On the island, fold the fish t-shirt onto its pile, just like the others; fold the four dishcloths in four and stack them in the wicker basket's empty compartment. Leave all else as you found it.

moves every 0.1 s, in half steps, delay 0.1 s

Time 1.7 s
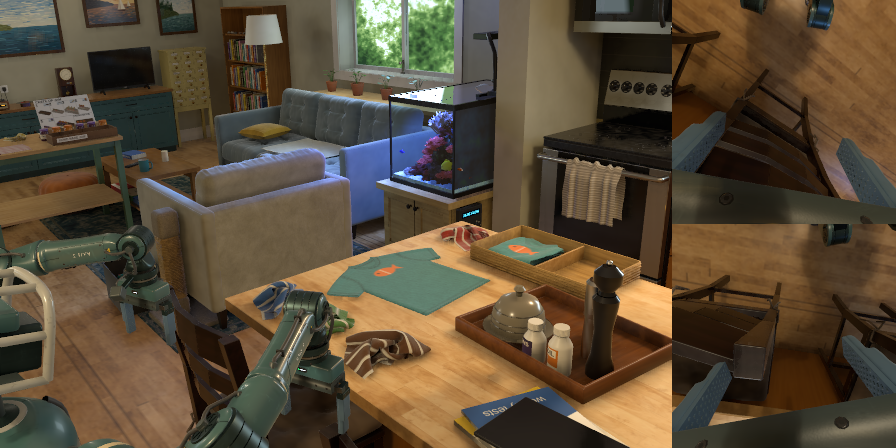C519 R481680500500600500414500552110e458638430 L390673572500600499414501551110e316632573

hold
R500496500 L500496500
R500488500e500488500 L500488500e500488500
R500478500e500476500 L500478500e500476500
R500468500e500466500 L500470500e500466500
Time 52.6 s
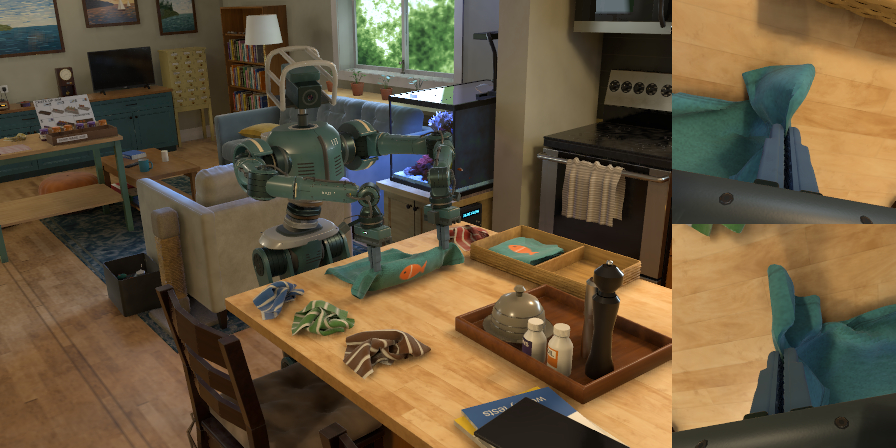C519 R519693682505600492441509580003e444628703 L575693723505600493559491420004e578630801

R531550459 L531550459502500502500
R531548461502500502500 L529550462502500502500
R524538467 L524540467502500502500
R519528474500500502500 L519530474
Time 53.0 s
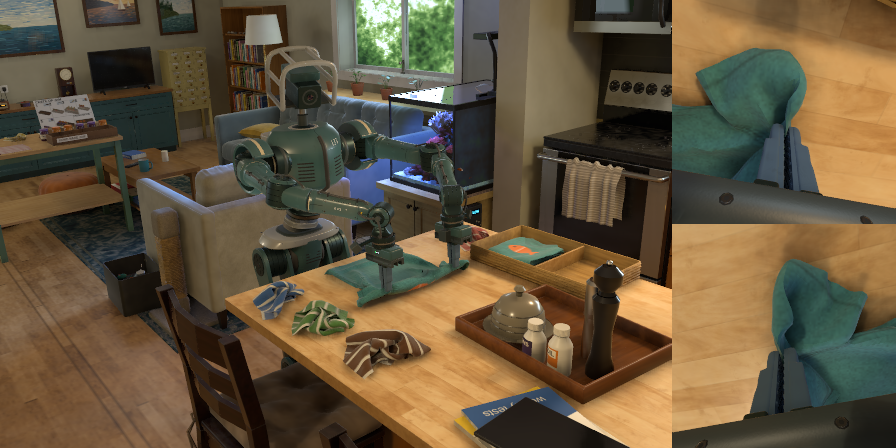C519 R525703674504600495441506580003e456636707 L581703714504600495559494419004e570638791

R518524476502500500500 L518524476502500502500
R518524478502500500500 L516524478
R509516486 L509516486
hold
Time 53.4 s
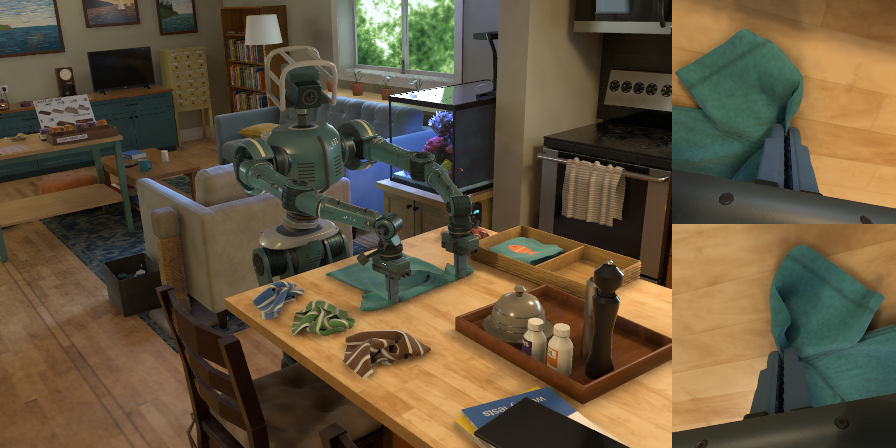C519 R529708669503600496441505580003e465641713 L584708710503600496559495419004e562642784

hold
hold
hold
hold
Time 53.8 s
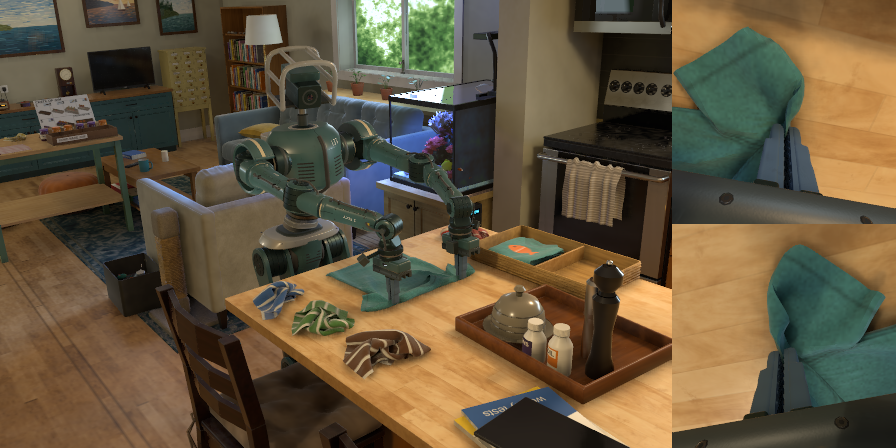C519 R529708669503600495441506580003e465641713 L584707710503600496559495419004e562642784

R502500498500500502531 L502502500500500500531
R501502496 L504502499
hold
hold
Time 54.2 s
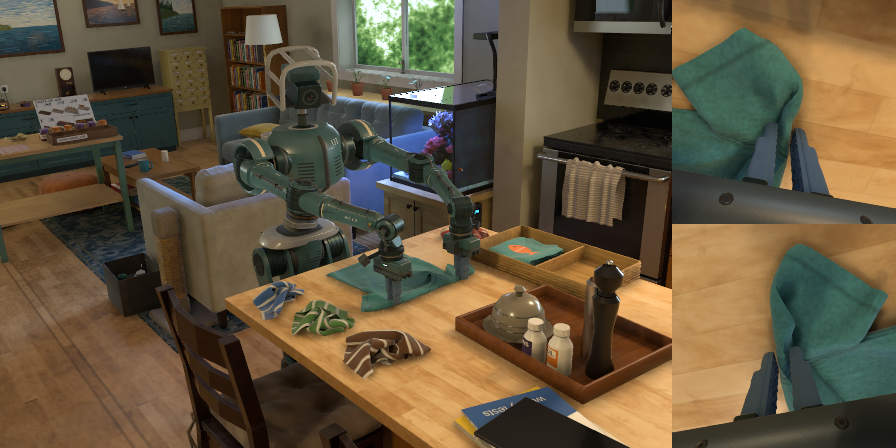C519 R529708669503600496441505580023e467641714 L585708710503600496559495419024e562642783

R500500500
hold
hold
hold
R503484495497500496500 L505486495495500497500
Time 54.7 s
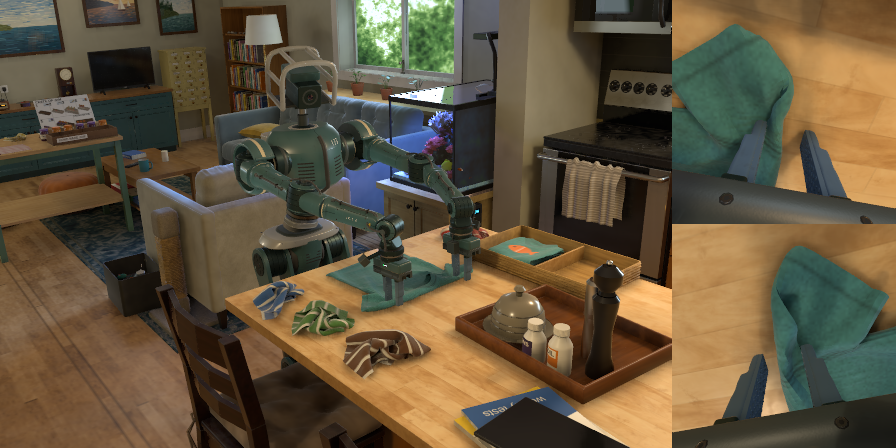C519 R529708669503600496441505580034e467641715 L585707710503600496559495419034e562642783

R506468491493500493500 L508470490493500493500
R507460486490502492500 L510462488491500494500
R504460489491500494500e477468484 L507460493491500496500e521470514
R487450507 L498448513
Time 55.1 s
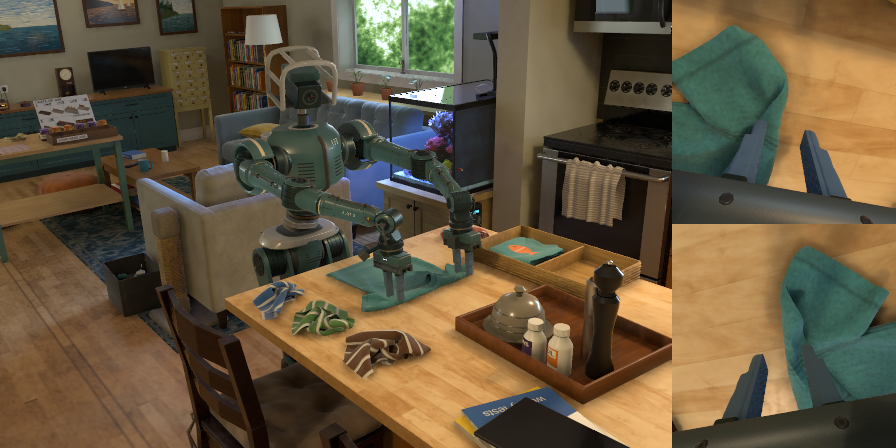C519 R530702667507599490441512580034e462636711 L586701708507599490558488420035e566637786

R470436526500500500500 L485434536500500500500
R462428536502500502500 L477426547502500502500
R460428536505500503500 L477428547
R460430536505500503500 L481432547505500503500
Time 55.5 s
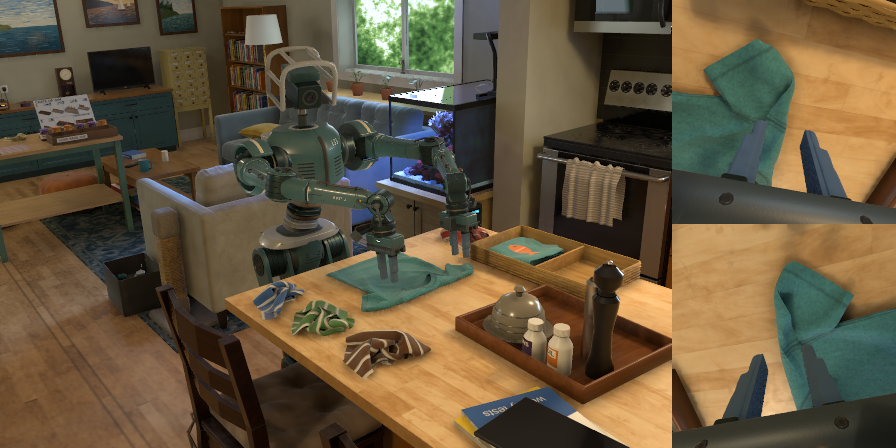C519 R524688672507599490441512580034e449626705 L583687716507599490558488420035e576628797

R462430536505500503500e453454491 L481432547e520454539
R462430536 L477430547505500503500
R460430536503500504500 L477430547
R460430536505500503500 L479430547505500503500
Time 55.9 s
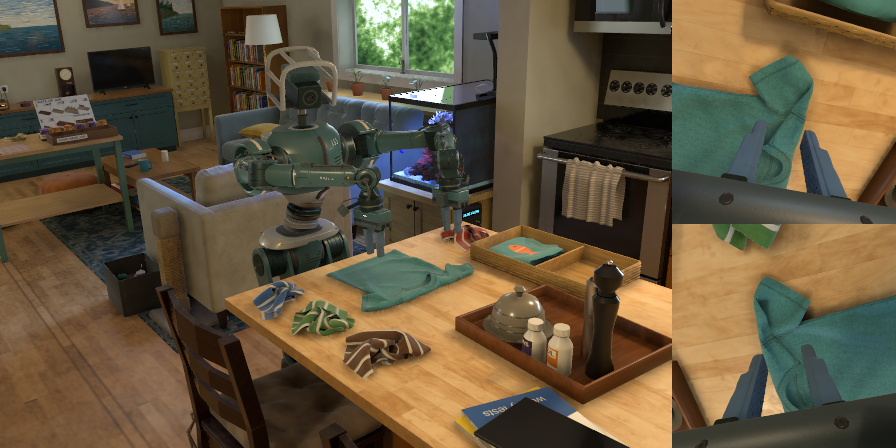C519 R515672680506600492441510580034e438617703 L578672726505600493559491420035e580619806

R462430536505500503500 L479430547
R462432536503500504500e466464505 L478432545504500501500
R464436534503500504500e469466506 L480436543505500503500
R477462519e482482503 L489462527
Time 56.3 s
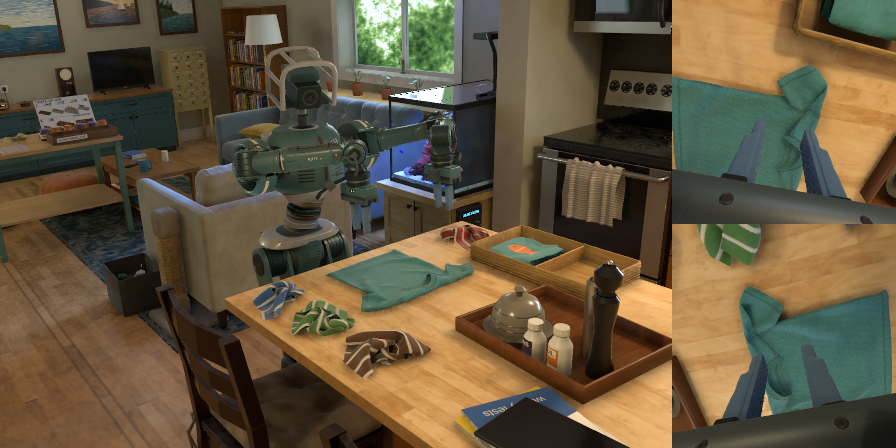C519 R507656688504600494441507581034e430609704 L573657736504600495559494419035e582612813

R493488505e496494501 L496488509
L500500500500500500500
hold
hold
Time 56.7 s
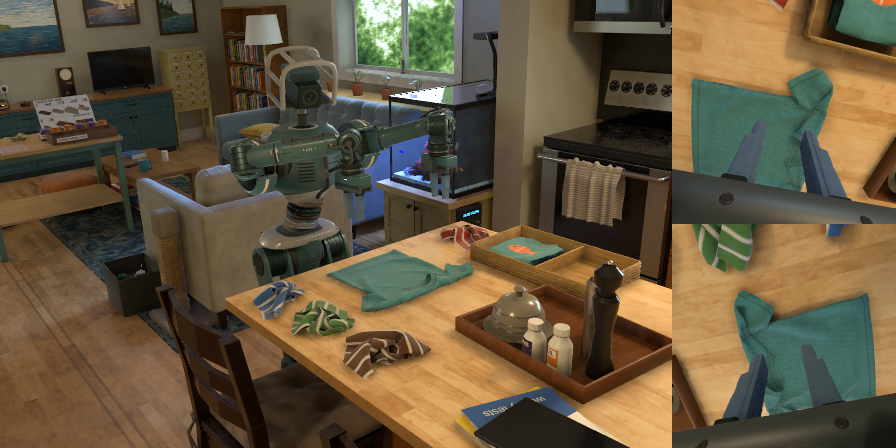C519 R505653690503600495441506581034e430609704 L572653739503600496559495419035e582611814

R492502502502508500500 L490516490498484502540
R486506503502516500500 L480532482496470503540
R482508502502520500500 L475538478496464503540
R480508504500520502500 L473536479494464503540e495506487
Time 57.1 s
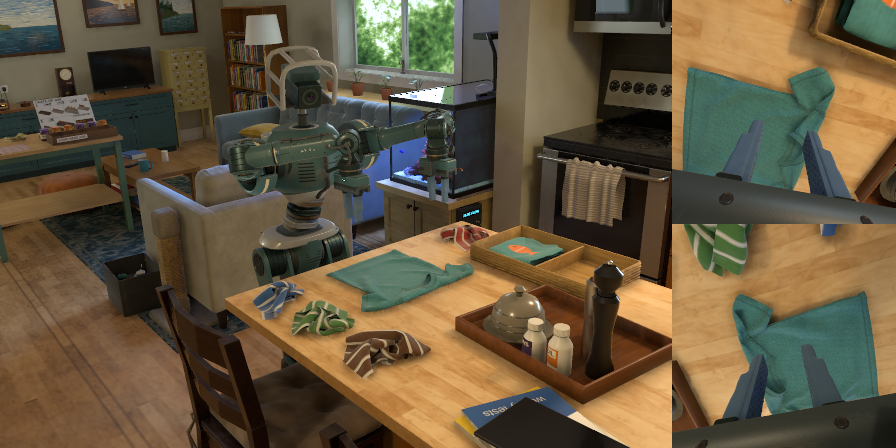C519 R503654690503600496448505585034e427609703 L569658736503600495570494429049e581613811

R480508504500520502500 L476534480494464503540
R482506503502520500500 L476534480494464503536
R482506503502520500500 L476536480496464503500
R480506502502522500500 L475536478496464503500
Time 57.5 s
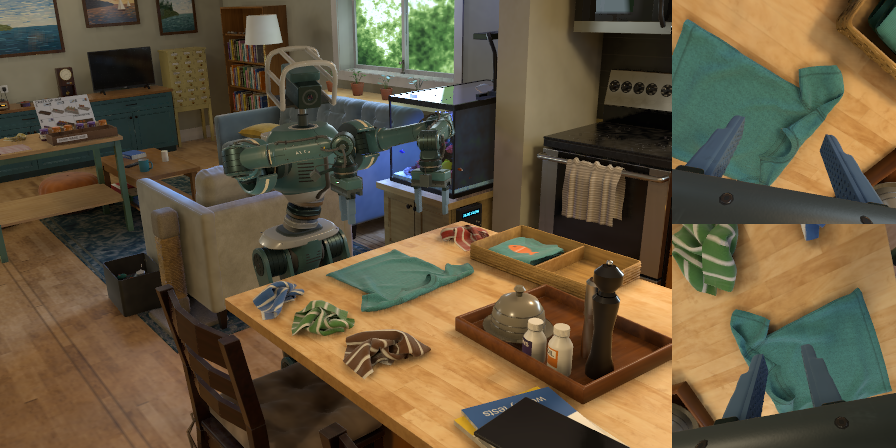C519 R499656691502600497462504592034e423610703 L563666732503600492587493452085e580615808

R480508502502520502500 L476536480494464503500
R482508503502520502500 L476536480495466505500
R483508505500520500500e482496503 L476534480495466505500e492508481
R482506503500520500500 L478534480494464503500e490508482
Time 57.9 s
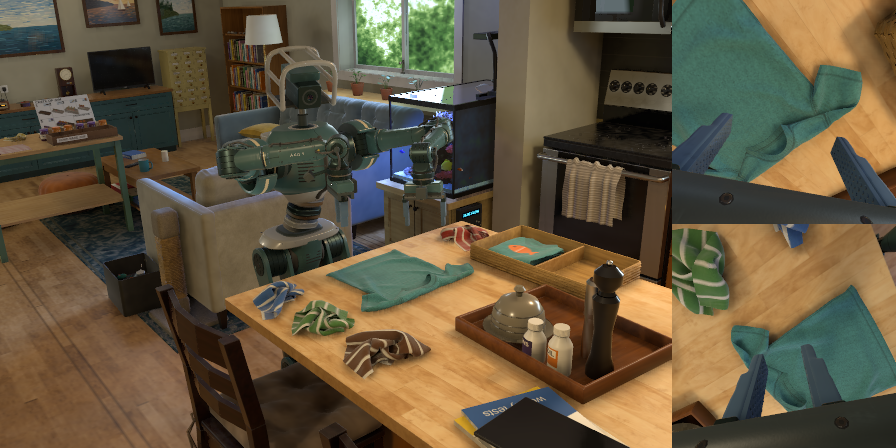C519 R495657692501600498477502597034e419610703 L558674727503599489597495477098e578618804

R480504504502520500500 L476534480496464503500e488508480
R480506504502520502500 L476536480496464503500
R480508502502520502500 L476536480494464503500
R482506503502520500500 L476536480494464503500
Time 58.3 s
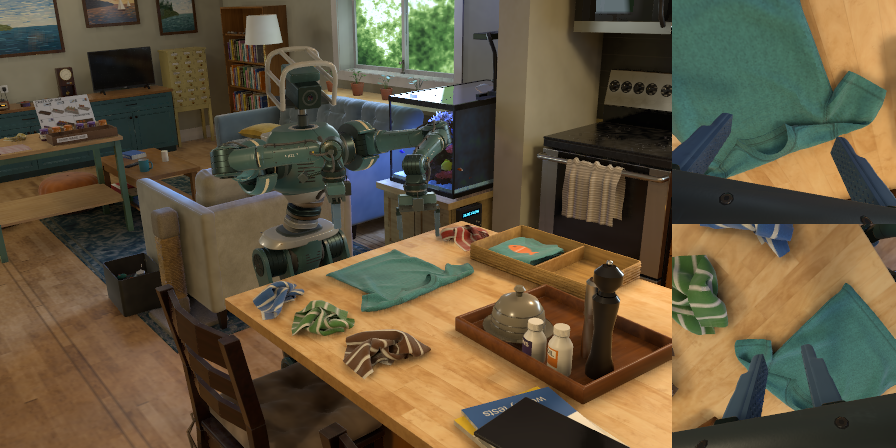C519 R490659693500600499492501600034e415610703 L553682723505599487600496505098e576620799

R482506503502520500500 L476534480494464503500
R482506503500520502500 L476534480494464503500
R482508503500520502500 L476536480497466505500
R480508504502520500500 L478536482497466505500
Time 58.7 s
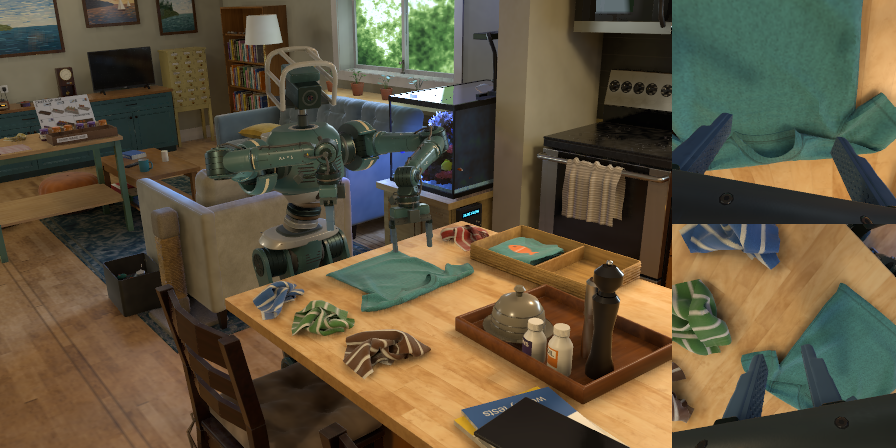C519 R486660694500600499508501600034e412611703 L548689718507599485595498533098e572624793

R479508506502524500500 L484534483496474503500
R478510511500528500500 L489534484498484500500e484512481
R480512510500528500500 L493534483500490500500e482514479
R478512511500528500500 L493536485500490500500e482516479
